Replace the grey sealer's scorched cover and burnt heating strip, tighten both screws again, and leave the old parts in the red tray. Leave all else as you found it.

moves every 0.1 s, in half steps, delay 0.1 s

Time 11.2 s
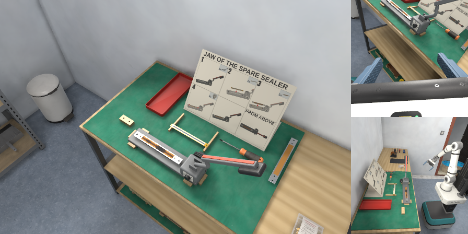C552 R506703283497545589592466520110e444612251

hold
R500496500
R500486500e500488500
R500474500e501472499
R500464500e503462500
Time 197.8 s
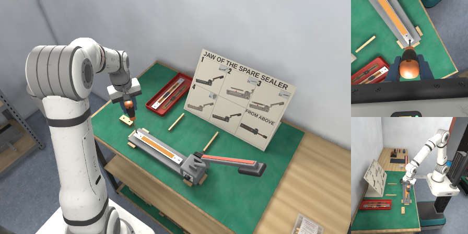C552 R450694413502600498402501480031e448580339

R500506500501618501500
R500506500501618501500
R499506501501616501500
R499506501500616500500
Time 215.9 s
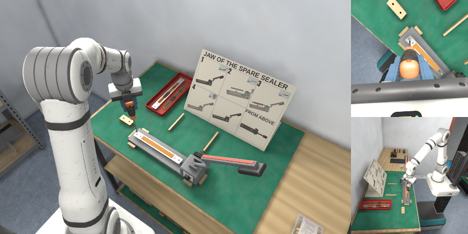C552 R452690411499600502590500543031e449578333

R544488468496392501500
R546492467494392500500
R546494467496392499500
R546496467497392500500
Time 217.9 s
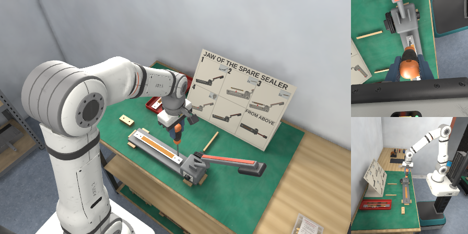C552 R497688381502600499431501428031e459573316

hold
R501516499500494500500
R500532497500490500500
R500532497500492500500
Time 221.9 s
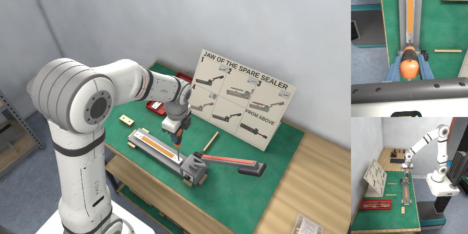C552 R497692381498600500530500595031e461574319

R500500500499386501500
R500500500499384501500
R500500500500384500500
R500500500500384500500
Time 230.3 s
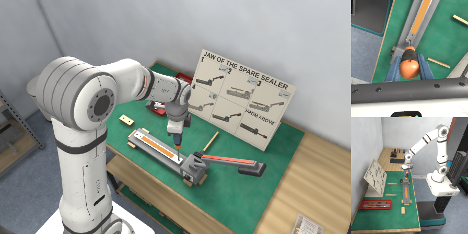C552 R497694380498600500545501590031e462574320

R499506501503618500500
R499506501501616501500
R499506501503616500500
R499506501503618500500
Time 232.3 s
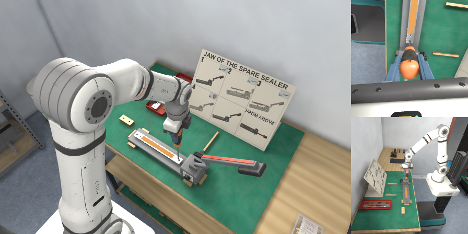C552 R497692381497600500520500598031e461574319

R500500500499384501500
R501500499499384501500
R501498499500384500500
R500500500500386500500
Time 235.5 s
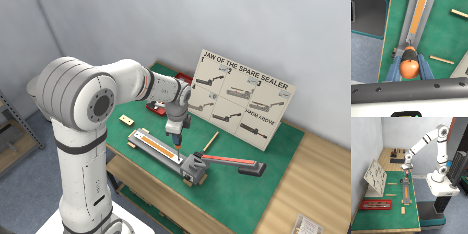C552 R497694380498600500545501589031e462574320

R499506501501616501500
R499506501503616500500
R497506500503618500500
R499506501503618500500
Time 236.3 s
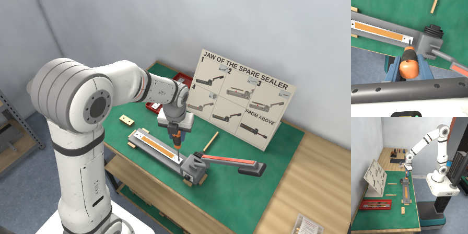C552 R497694380501600502596500472031e461574319

R499506501501502501500
hold
R499504501
R500496500
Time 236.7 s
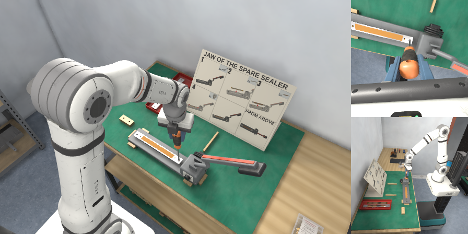C552 R497694380501600502596500472031e461574319

R500490500501492501500
R499488501501452501500
R500494500500408500500
R500500500499388501500
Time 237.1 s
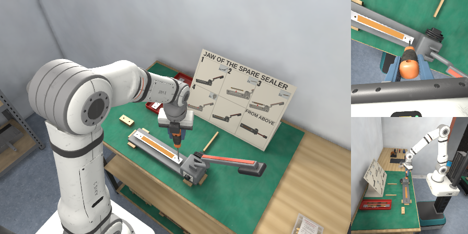C552 R497693381500600503600500507031e461573318

R500500500499386501500
R500498500499386501500
R500498500500384500500
R500500500500384500500
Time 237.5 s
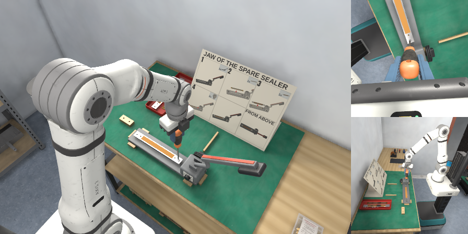C552 R497693381498600501559501581031e461574319

R500500500499386501500
R500500500499386501500
R499500499499384501500
R499500499499384501500
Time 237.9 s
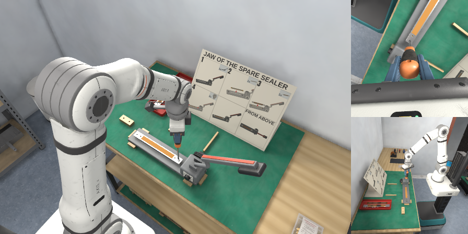C552 R497693381497600499477501597031e462574320

R500498500500384500500
R500498500500384500500
R500500500500384500500
R500500500497386500500
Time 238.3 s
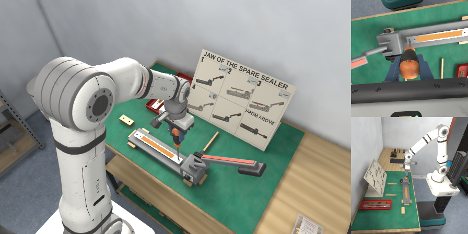C552 R496693381499600498411501545031e461574320

R501500499497386500500
R500498500500384500500
R500498500500384500500
R500500500499386501500
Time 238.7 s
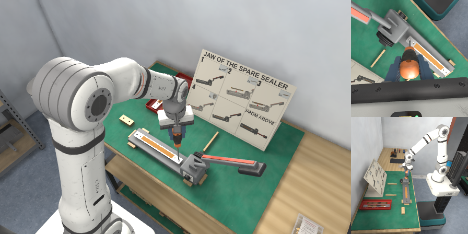C552 R497693381502600498413501451031e461574319

R500500500499386501500
R500500500500384500500
R500500500500392500500
R500506500500432500500
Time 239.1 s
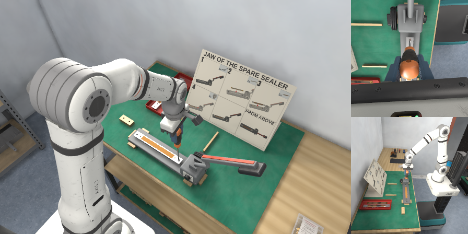C552 R497693381503600500468501405031e460574319

R500514500500484500500
R501512499500544500500
R500506500501592499500
R500504500501614499500
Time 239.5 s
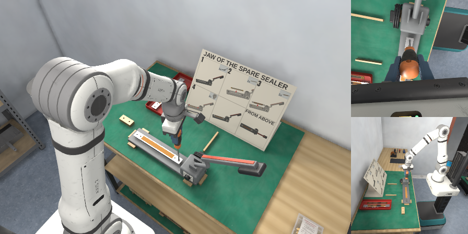C552 R497694380503600499447501415031e461574320

R500504500501616499500
R500504500501616501500
R500504500501618501500
R500504500500618500500
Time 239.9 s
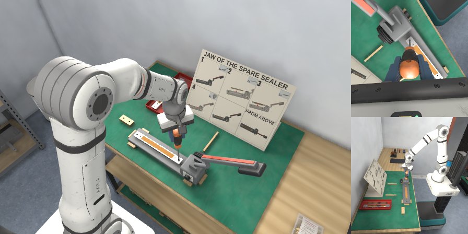C552 R497694381502600497401501486031e461574321

R497504500500618500500
R499504499503618500500
R499504499503618500500
R500504500501618501500
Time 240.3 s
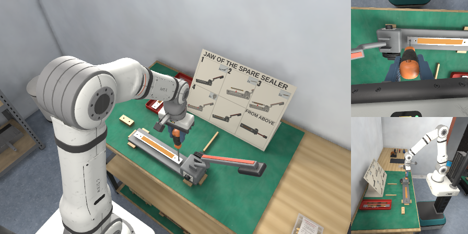C552 R497694380500600497425502566031e462574321

R499504501501618501500
R497504500501618501500
R499504499503616500500
R499504499503616500500
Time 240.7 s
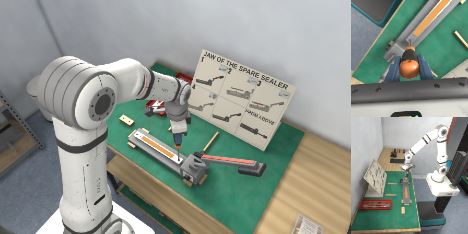C552 R497694380498600499502501600031e462574320

R499506501501618501500
R499506501501618501500
R499506501503618500500
R497506500503618500500
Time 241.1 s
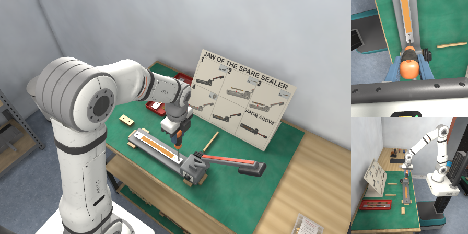C552 R497694380499600501578500563031e462574320

R499506501503618500500
R499506501503618500500
R499506501503608500500
R500506500503568500500
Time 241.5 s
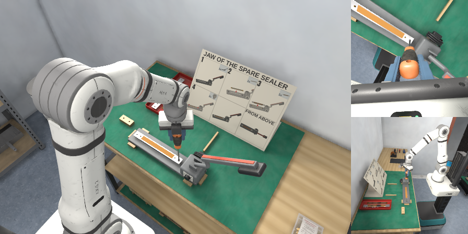C552 R497694380501600502599500483031e461574319

R500504500501526501500
hold
hold
R499496501
R499490501501494501500
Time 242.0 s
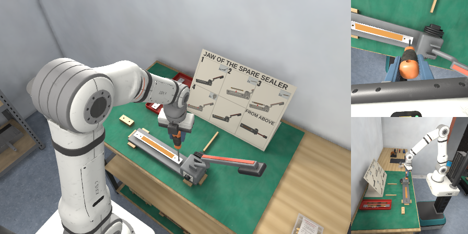C552 R497694380501600502596500472031e461574319

R499488501501454501500
R500494500500410500500
R500498500499388501500
R500500500499384501500
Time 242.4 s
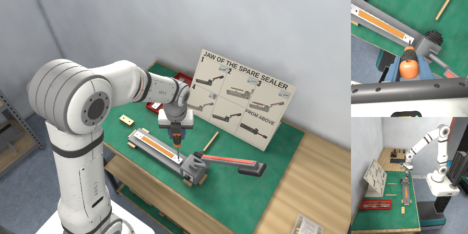C552 R497693381499600502596501528031e461574318

R500500500499384501500
R500498500500386500500
R500498500500386500500
R501500499499384501500
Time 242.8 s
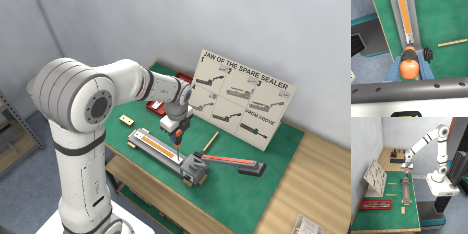C552 R497693381498600501551501586031e461574319

R500500500499384501500
R500500500499384501500
R499500499500384500500
R500500500500386500500
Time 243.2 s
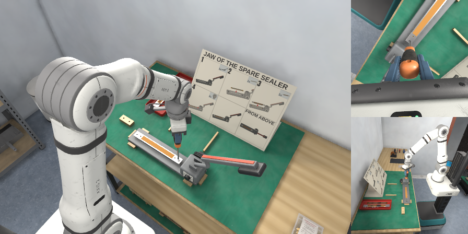C552 R497693381498600498466501594031e462574320

R500500500497386500500
R500500500497384500500
R500498500500384500500
R501498499500386500500
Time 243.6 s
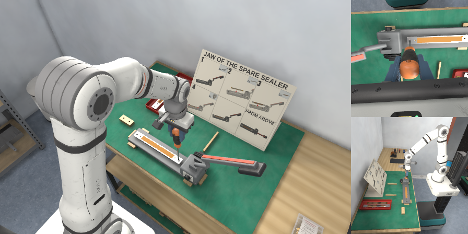C552 R497693381500600497406501535031e461574320

R501498499499386501500
R500500500499384501500
R500500500499384501500
R499498499500384500500
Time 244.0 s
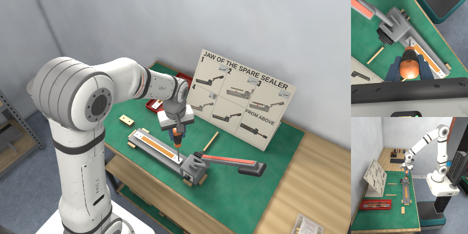C552 R497693381502600498413501451031e461574319

R500498500500384500500
R500500500500392500500
R500508500500434500500
R500514500500484500500
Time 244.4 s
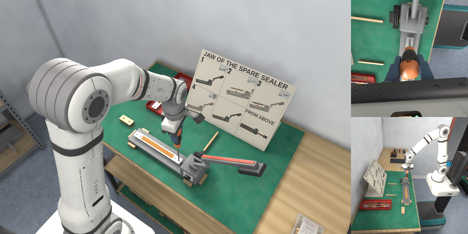C552 R497693381503600500475501403031e460574319

R500512500500544500500
R500506500501592499500
R500504500501612499500
R500504500503616500500
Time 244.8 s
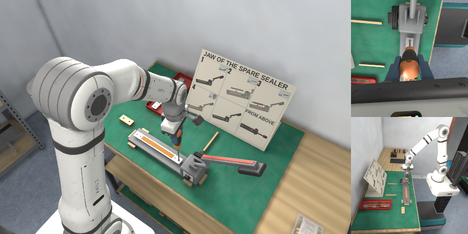C552 R497694380503600499438501422031e461574320

R500504500503618500500
R500504500500618500500
R499504501500618500500
R500504500501618501500
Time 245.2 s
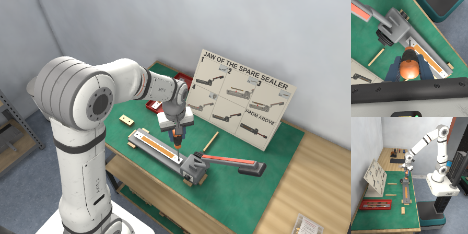C552 R497694381502600497400501497031e462574321

R499504499503616500500
R499504499503616500500
R499504501501618501500
R499506501501618501500
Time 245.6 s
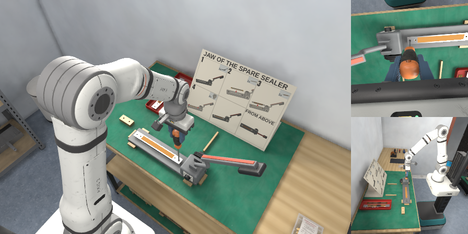C552 R497694380500600498433502574031e462574321

R499506501501618501500
R499504499503618500500
R499506499503618500500
R497506500501618501500
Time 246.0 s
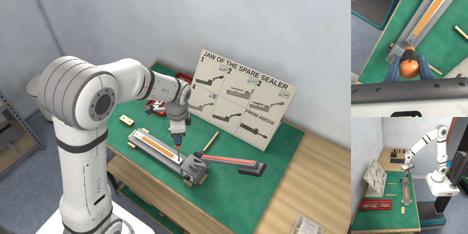C552 R497694380498600499513501599031e462574320

R499506501501618501500
R499506501501616501500
R499506501503616500500
R497506500503618500500
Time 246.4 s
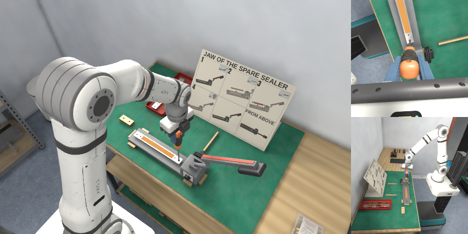C552 R497695380499600501584501554031e462574320

R499506501503618500500
R499506501503610500500
R499506501501568501500
R499506501501526501500
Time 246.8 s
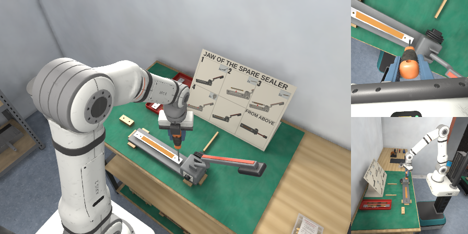C552 R497695380501600502597500477031e461574319

hold
hold
R499496501
R500490500501492501500
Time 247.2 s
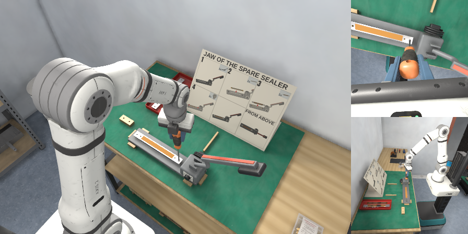C552 R497695380501600502596500472031e461574319

R500488500501452501500
R499494499501410501500
R500498500499388501500
R500500500499384501500
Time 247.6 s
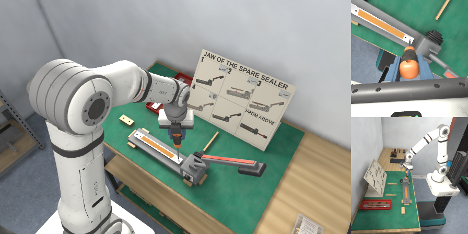C552 R497693380499600503598501517031e461574318

R500500500500386500500
R500500500500386500500
R500498500499384501500
R500498500499384501500
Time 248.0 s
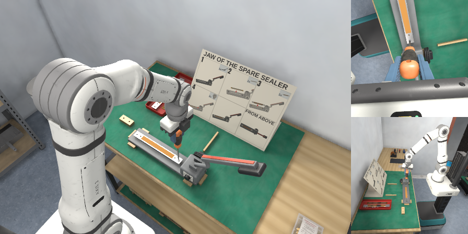C552 R497693381497600500541501591031e462574319

R500500500499384501500
R500500500500384500500
R500500500500386500500
R499500499499386501500
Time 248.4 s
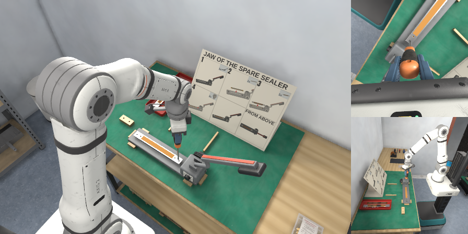C552 R497693381498600498466501594031e462574320

R500500500497384500500
R500500500500384500500
R500498500500384500500
R501498499500386500500
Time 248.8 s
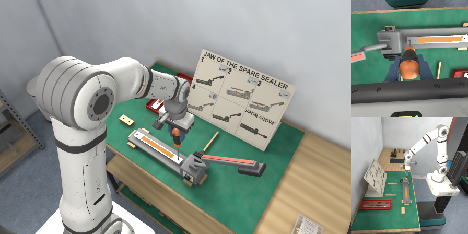C552 R497693381500600497406501535031e461574320

R500500500499386501500
R500500500497384500500
R500498500499384499500
R499498499500384500500
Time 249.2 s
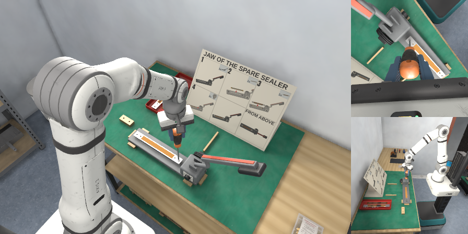C552 R497693381503600498413501451031e461574319

R500500500499384501500
R500500500499394501500
R500508500500434500500
R500514500500484500500
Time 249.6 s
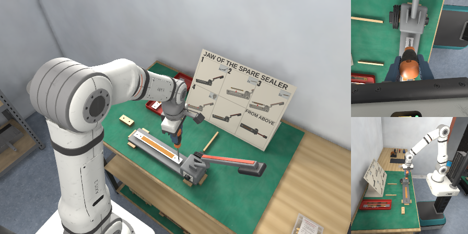C552 R497693381503600500474501403031e460574319

R500510500500542500500
R500506500503588500500
R500506500503608500500
R500506500503612500500
